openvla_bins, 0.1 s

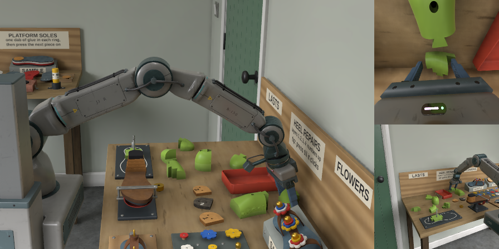R 294 214 1511, 29 87 39, -26 -32 91, 73. Base. Camera 709, 2 -95 -32

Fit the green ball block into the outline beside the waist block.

128 128 128 128 128 128 86 128 128 128
